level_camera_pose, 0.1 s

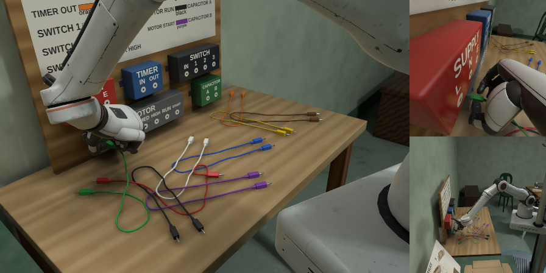R -264 450 787, -35 87 36, 72 0 69, 10, tips 23 44 154, 25 88 156, 9 63 95, -14 59 83, -31 58 75. Base. Camera 497, -2 48 88, 100 4 0
R434613447465587536572500569010t500500500i500500500m500500500r500500500l500500500 B500500500

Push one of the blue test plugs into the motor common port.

R435611446465587536572500569011t500500501i500501500m500500508r500498507l501498507
